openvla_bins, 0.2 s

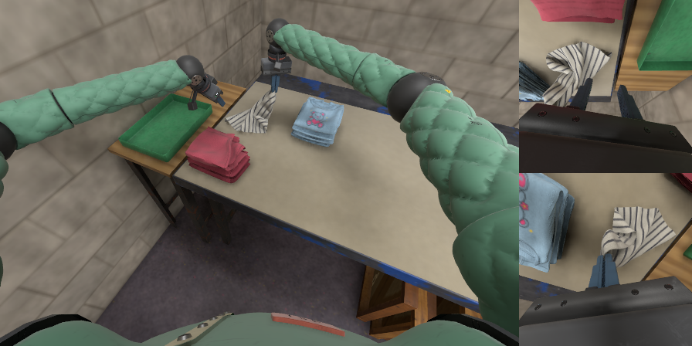R 62 -349 944, -2 64 77, -98 15 -16, 2. L -169 -289 900, 22 12 97, -81 -53 25, 46. Base. Head 0 52. Camera 1521, 0 -61 -79

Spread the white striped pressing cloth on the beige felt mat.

123 115 108 128 134 133 10 125 132 115 134 130 124 107 128 128 128 128 128
